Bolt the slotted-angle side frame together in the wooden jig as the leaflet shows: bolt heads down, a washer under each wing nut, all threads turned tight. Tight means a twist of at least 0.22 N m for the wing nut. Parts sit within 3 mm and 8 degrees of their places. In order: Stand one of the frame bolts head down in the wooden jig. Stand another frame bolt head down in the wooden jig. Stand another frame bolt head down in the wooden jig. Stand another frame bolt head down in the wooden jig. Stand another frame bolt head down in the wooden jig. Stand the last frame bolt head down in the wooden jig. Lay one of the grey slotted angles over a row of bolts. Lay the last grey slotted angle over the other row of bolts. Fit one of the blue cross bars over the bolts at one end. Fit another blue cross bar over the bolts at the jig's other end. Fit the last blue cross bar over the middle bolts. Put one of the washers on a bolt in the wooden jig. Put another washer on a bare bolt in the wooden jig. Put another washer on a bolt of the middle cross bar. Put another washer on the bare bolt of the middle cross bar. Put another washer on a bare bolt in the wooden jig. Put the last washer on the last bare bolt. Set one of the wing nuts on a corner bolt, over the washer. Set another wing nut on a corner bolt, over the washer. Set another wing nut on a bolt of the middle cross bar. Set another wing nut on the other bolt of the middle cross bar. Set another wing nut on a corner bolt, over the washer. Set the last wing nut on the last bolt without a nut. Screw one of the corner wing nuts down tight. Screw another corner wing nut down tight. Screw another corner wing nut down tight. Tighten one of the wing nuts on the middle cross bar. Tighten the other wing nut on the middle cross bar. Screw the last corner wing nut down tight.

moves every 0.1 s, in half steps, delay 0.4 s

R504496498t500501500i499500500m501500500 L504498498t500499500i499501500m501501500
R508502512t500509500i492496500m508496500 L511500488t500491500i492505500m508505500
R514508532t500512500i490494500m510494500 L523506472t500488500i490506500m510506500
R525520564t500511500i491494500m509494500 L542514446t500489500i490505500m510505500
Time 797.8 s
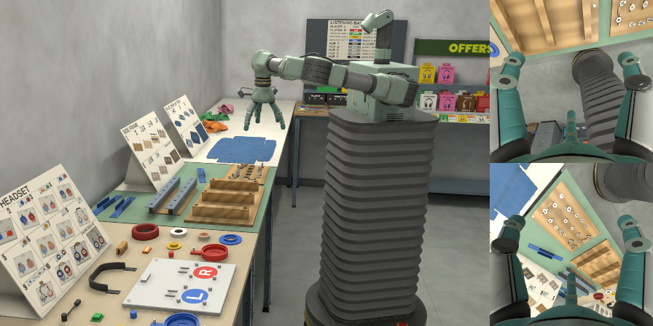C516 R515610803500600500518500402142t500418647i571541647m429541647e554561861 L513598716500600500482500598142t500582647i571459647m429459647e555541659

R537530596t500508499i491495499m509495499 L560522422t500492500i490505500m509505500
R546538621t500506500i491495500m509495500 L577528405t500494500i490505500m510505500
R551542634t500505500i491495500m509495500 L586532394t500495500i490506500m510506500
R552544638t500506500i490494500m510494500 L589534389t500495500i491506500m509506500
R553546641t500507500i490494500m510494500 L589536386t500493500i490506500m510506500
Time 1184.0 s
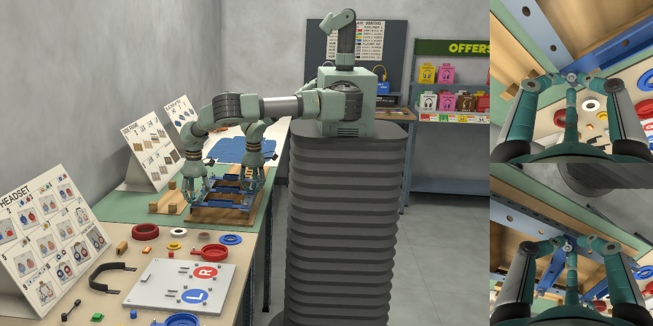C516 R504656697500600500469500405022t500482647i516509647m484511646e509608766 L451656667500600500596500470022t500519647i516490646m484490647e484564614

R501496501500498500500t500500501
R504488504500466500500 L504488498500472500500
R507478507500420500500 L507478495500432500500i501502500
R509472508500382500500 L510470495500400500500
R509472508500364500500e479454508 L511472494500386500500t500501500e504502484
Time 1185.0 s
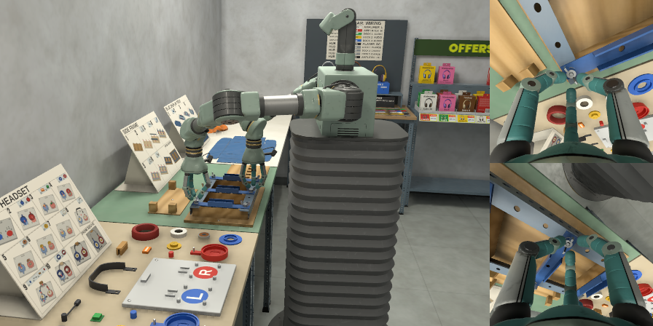C516 R505653698500600500504500400021t500481647i516509647m484507646e505600767 L452652667500600500600500500021t500518647i517493646m484490647e484563612

R496498510500360500500 L507498501500382500500
R493496507500360500500 L506496503499384501500
R492496503500362500500 L506498503500384500500
R490496502500362500500 L504498504500384500500
R492498500501362499500 L503498503500382500500
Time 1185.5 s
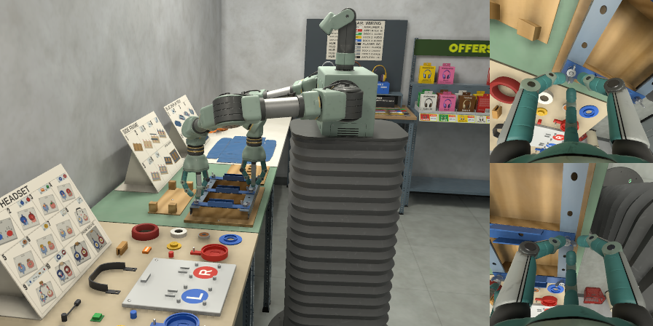C516 R505652700500600500590500457022t500481647i516509647m484509647e500586769 L453652667500600500562500579022t500519647i516491646m484490647e485565610

R491498498500360500500 L503496503500382500500
R493498496500360500500 L504498501500382500500
R493496493500360500500 L503498500500384500500
R494496492500360500500 L503498500500384500500
R495496490500362500500 L503498500499384501500
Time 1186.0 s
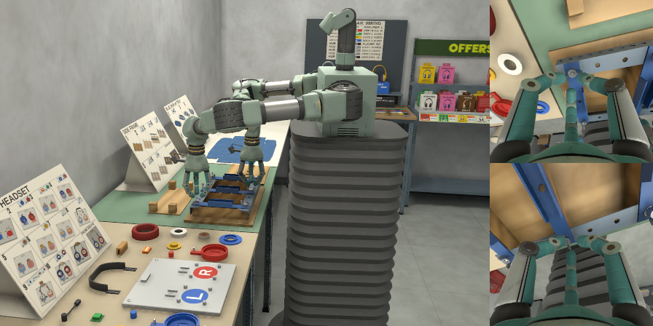C516 R503652701500600500581500559022t500481647i516509647m483509647e497572768 L453651668500600500476500597022t500519647i516491646m484490647e485569609

R498498490500362500500 L504496501499382501500
R501498490500362500500 L504498501500382500500
R505498488500360500500 L504496501500384500500
R507498490500360500500 L507498501500384500500
R508498491500360500500 L507496504500384500500e506534503
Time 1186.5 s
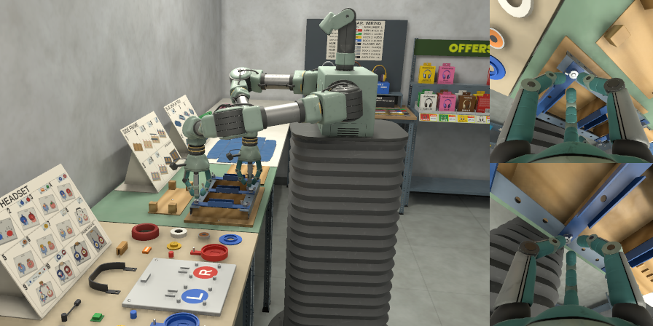C516 R501651700500600500485500599022t500481647i516509647m483509647e494561762 L454652668500600500409500541022t500519647i516491646m484490647e486574608

R510496493500360500500e498452458 L507498504500382500500
R511496494500360500500e500452456 L506498505500384500500
R514496497500362500500e502454453 L506498505500384500500
R514498499501362499500 L505496507500384500500
R514498502501362499500 L503498508500382500500
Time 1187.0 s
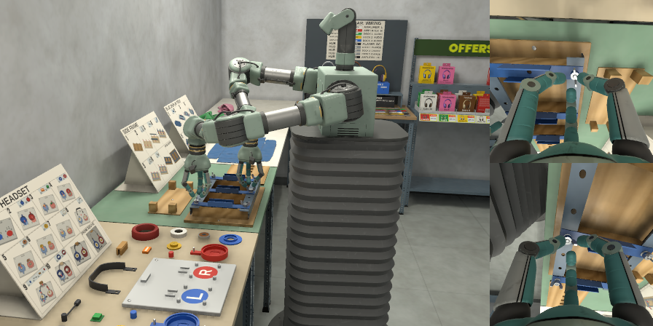C516 R501652697500600500406500534022t500481647i516509647m483509647e493550753 L454651668500600500412500453022t500519647i516491646m484490647e487579607

R513498504500362500500 L500498508500384500500
R510512504500402500500e499492477 L499512507500418500500
R506528503500458500500e493528493 L502528504500468500500
R500532500500530500500 L504530498500528500500
R496520499500586500500 L504518496500574500500
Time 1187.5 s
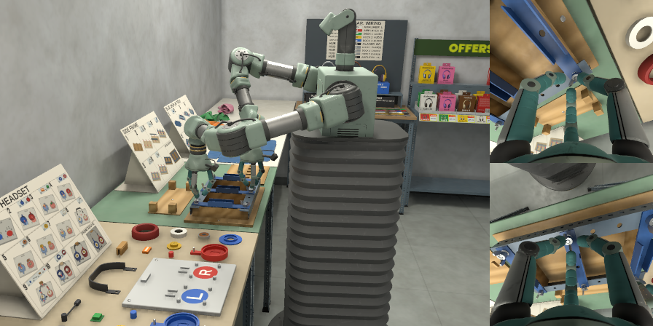C516 R503651697500600500426500433022t500481647i516509647m483509647e493540742 L455651669500600500483500402022t500519647i516491646m484490647e488586608

R493506499500622500500 L504504493499602501500
R493500502500636500500 L505498491499614501500
R492498503500638500500 L504496493500616500500
R493498505500638500500t500500499m498498500 L502498491500616500500m501500499
R493498507500638500500 L500498492500614500500m502500499
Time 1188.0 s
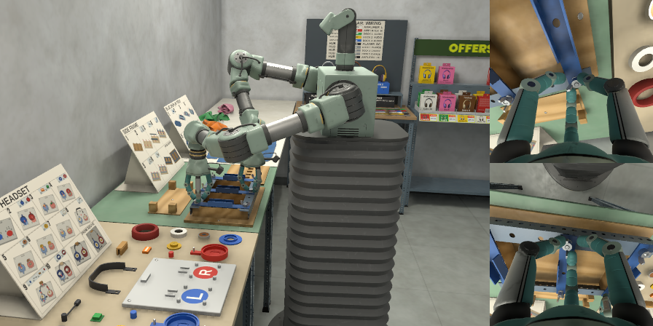C516 R504656696500600500441500419022t500481647i516509647m485510647e492544741 L455656670501600500498500400022t500519647i516491646m483490647e489590609

R495500509500638500500m497498500 L498498493500614500500
R496498510501638501500 L497496494500614500500
R498498511501638501500m496498501 L496496496500616500500t500499500m502500499
R500498511500636503500 L496496496500616500500m502500499
R505498513499636501500m496499501 L494496497500616500500m502500499
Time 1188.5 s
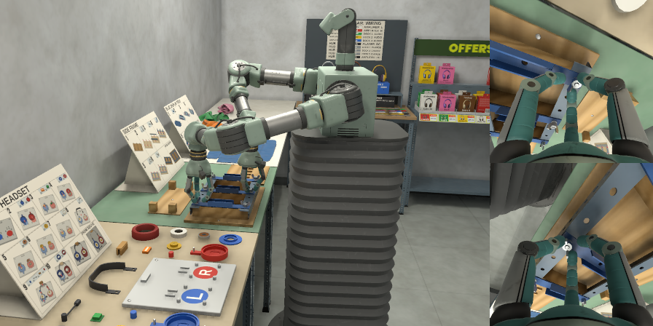C516 R501656697501600500401501512022t500481647i516509647m485510646e492555752 L455656668500600500421500438023t500519647i516491646m482491647e488584607

R506498511499638501500 L494498500500616500500
R509498511500638500500t500502500 L494498500500616500500m502500500
R510498509500638500500 L494498503500616500500
R512498508500638500500 L494496503500614500500
R512500505500638500500 L496496504500614500500
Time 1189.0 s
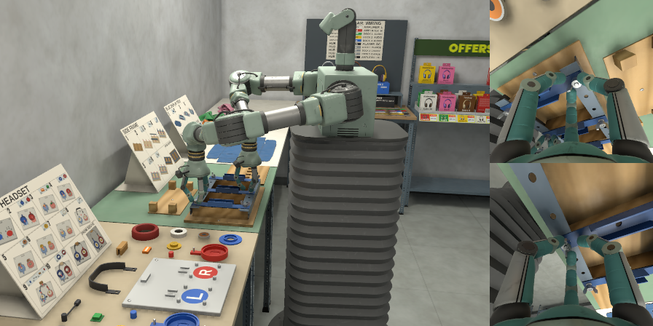C516 R500656699500600500462500593023t500480646i516509647m484509646e494566761 L453656666500600500403500522022t500519647i516491646m483490646e487577607

R513500504500638500500 L497496506500616500500
R513500501501638501500t500503499 L498498509500616500500t500500499
R514498499501638501500 L498498509500616500500
R513498498501638499500m500500501 L500498508500616500500m500501500
R513498495500638500500 L500496508500616500500
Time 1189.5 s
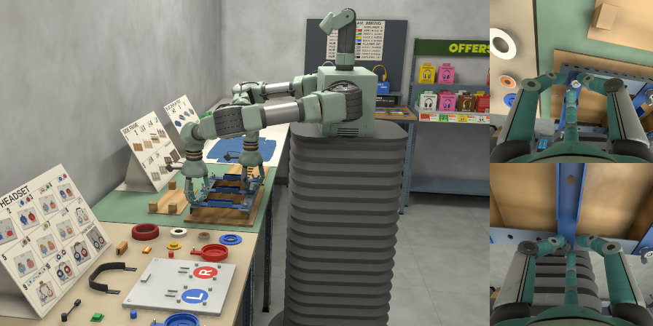C516 R502656701500600500563500577023t500480647i516509647m482509647e498578768 L451656667500600500456500590022t500519647i516491646m484490647e485573610

R510498493500638500500m501500500 L503496508500614500500
R508498491500636500500m501499499 L505496510500614500500t500501501
R507498490500636500500m501499499 L506496508500616500500
R505498488500638500500m501498499 L507496510500616500500
R502498489501638501500t500501499m501498499 L510498507500616500500
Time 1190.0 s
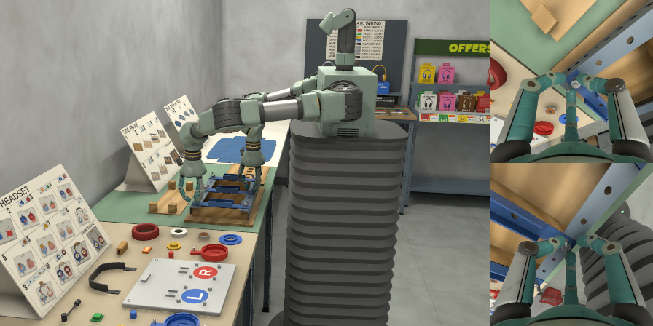C516 R504656701500600500598500482023t500481647i516509647m482510648e503592770 L450657668500600500543500590021t500518646i516491646m484490647e484569613

R498500490500638500500m501498499 L512498505500614500500
R497498492500638500500m502497499e514532485 L510498504500614500500
R495498493500636500500e504514490 L511498502500614500500m502500499
R497498494500604500500e498500493 L509498502500588500500
R499498499500558500500 L507498501500548500500m503500499
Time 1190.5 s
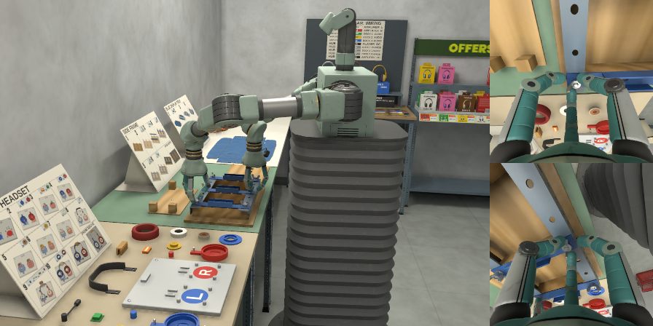C516 R505656698500600500531500405023t500482647i516509647m483511647e508604768 L451657670500600500597500523022t500519647i516491646m482490647e484566616

Rt500500501m500496499
L503496500500504500500
R503498500 Lm503500499
Rm500496500
R503498500500498500500t500499500 L503496500500498500500m504500499
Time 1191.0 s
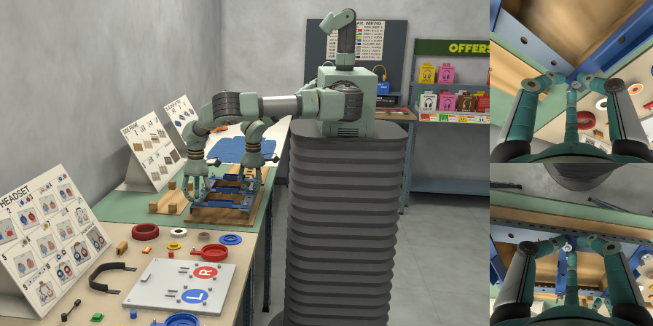C516 R504657697500600500447500415022t500482646i516509647m484511647e509608766 L453657671500600500588500452022t500519647i516491646m483491647e484564617

R506490503500466500500m500496500 L500488500500470500500
R509478505500418500500 L497478500500432500500
R509472508500380500500m500496499 L496472499500400500500
R507472510500366500500 L494472497500388500500m502501499e501506493
R506480511500362500500m500501500 L495480493500384500500m499501500
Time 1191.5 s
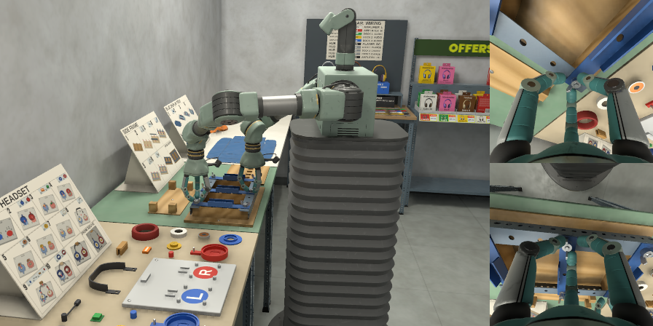C516 R504657697500600500447500415022t500481647i516509647m484510647e509608766 L453656671500600500588500452022t500519647i516491646m483490647e484564617

R505488510500362500500m500503501 L497490492500384500500m498500501
R502494510500360500500 L500496492500382500500
R499496510500362500500m500502500 L501498493499382501500
R496498510500362500500 L503498494499382501500m499500500
R495498509500362500500 L505498494500384500500
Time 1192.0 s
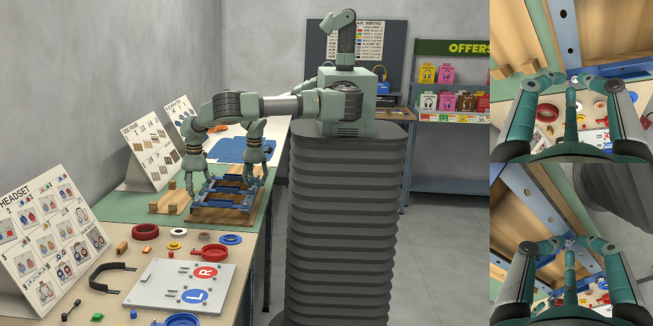C516 R505652699500600500536500407022t500481647i516509647m484507646e504596768 L451652670500600500596500527021t500519647i516491646m486491646e484563615

R493498507500360500500 L505496494501384501500
R493496505500360500500 L504496496501384501500
R492496503500360500500 L506498497500384500500
R492498500500362500500 L506498500500382500500
R491498498500362500500 L504498498500382500500
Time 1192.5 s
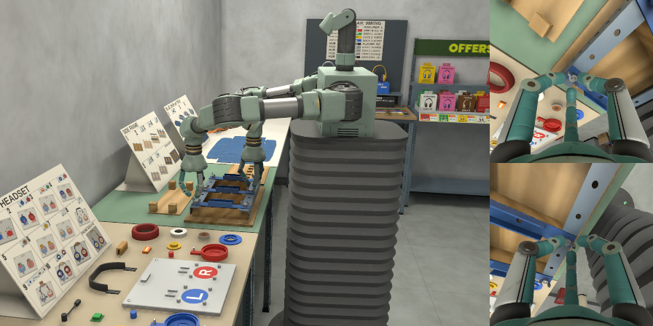C516 R504652701500600500599500487022t500481647i516509647m484509647e500583769 L451652669500600500538500592022t500519647i516491646m484491647e484566613

R491498495500360500500 L504496498500382500500
R493496493500360500500 L504498498500384500500
R494496492500360500500 L503498497500384500500
R497496492500362500500 L503498497500384500500
R498498490500360500500 L503498497500382500500
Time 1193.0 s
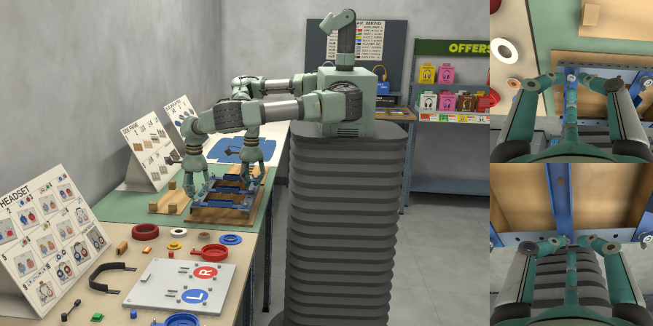C516 R502652701500600500558500582022t500481647i516509647m484509647e496570767 L451652669500600500451500587022t500519647i516491646m484491647e485569611

R501498490500360500500 L501496499500382500500e503530503
R504498490500360500500 L501498499500384500500
R507498490500362500500 L503498497500384500500
R508498491500362500500 L504498496500384500500
R510498493500362500500 L504496496500382500500
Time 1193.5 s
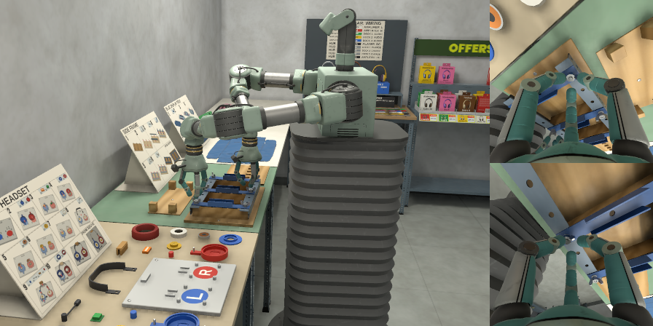C516 R501652699500600500455500589022t500481647i516509647m484509647e494559760 L451652668500600500401500515022t500519647i516491646m484491647e486574609

R511496494500360500500e500452456 L505498494499382499500
R514496497501360499500e502454448 L505498494500384500500
R513496498500360500500e504454452 L507498495500384500500
R514498502500362500500 L508496497500384500500
R513498504500362500500 L511496500500384500500
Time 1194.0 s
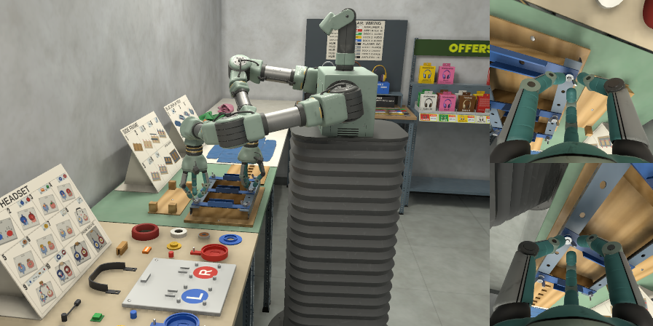C516 R502652697500600500400500502022t500481647i516509647m484509647e493549751 L451652667500600500428500431022t500519647i516491646m484491647e487580607

R510512504500402500500e500492473 L510510501500418500500
R506528503500458500500e494528492 L506530500500468500500
R500532500500530500500e489552517 L499532501500528500500
R496520499500588500500 L496520502499574501500
R493506499500622500500 L493502505499602501500
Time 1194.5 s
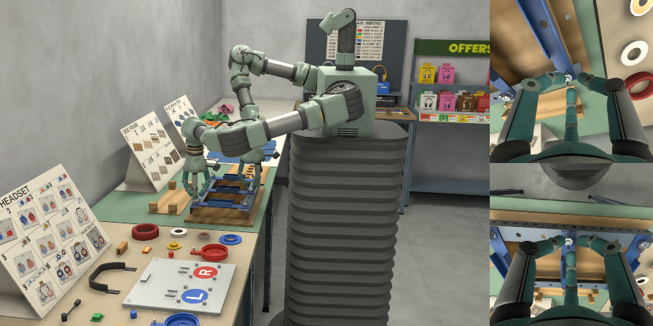C516 R504652697500600500450500413022t500481647i516509647m484509647e494538740 L453652666500600501508501400022t500519647i516491646m484491647e489585606

R493500502500636500500 L493496505500612500500
R493498505500638500500 L495496506500614500500m500498500
R492498506500638500500m498498501 L496498507500614500500
R493498507500638500500t500501499 L496496507500614500500m500497501
R495500509500636500500m497498501 L498496509500614500500m500496501
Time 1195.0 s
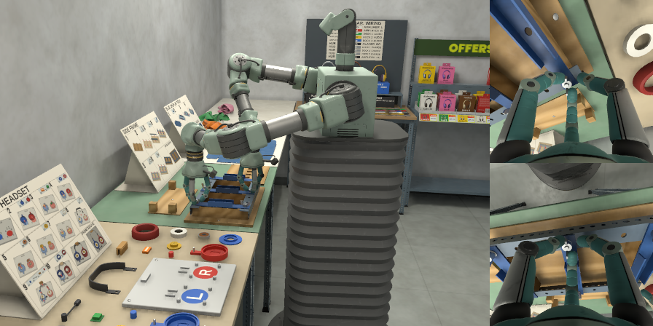C516 R503657696500600500419500441022t500480647i516509647m485511646e492546743 L452657666500600500473500404022t500519647i517490647m483492646e489587607

R498498511500638500500 L499496510500614500500
R499498513500638500500m496498500 L502498510500616500500
R500498511501638501500 L503498511500616500500
R503498511501638501500t500502500m496498500 L505498510500614500500i499502500m500496501
R506498511501638501500 L506496508500614500500
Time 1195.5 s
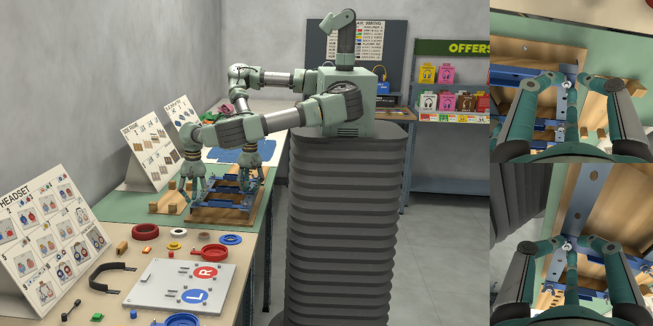C516 R501657697500600500409500542022t500480647i516509647m485510647e493557754 L450657667500600500408500460022t500519647i517490647m483492647e487581609

R509498511499638501500 L509496508500614500500
R510500509499636501500 L509498508500614500500i498501499m500497500
R512500508500636500500t500503499 L510498507501614501500i498501499
R512500505500638500500m498500501 L512498505501614501500
R513498504501638499500 L511496502500614500500
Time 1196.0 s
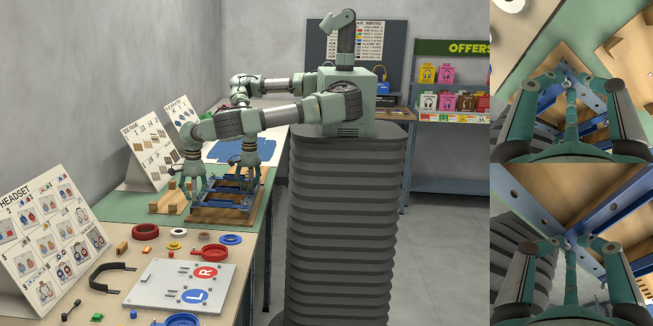C516 R501657700500600500494500600023t500480647i516509647m483509646e495568763 L450657670500600500411501546022t500519647i517490647m484491647e485576612

R513498501501638501500m499501501 L511496502500614500500m499498500
R514498499501638501500 L511498500500614500500
R513500498501638501500t500502499m501500500 L513498498500616500500
R513498495500638500500 L511496497500616500500i498502499
R510498493500638500500m502500499 L511496497500614500500
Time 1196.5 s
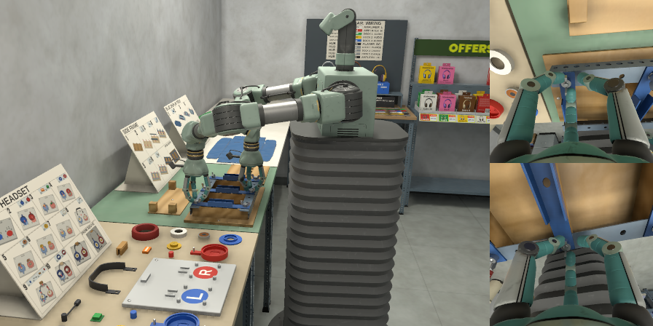C516 R503657701500600500584500554023t500481647i516509647m481509647e499581769 L452657671500600500480500598023t500519647i517490647m484490647e485572614

R508498491500638500500t500502499m502500499 L510496495500614500500
R507498490500636500500 L508498494500614500500i498503498m500499500
R505498488500636500500m501499499 L508498491500614500500i498503498
R502498489500638500500m501498499 L505496491500614500500
R500498489500638500500t500501499 L504496490500614500500m501500501
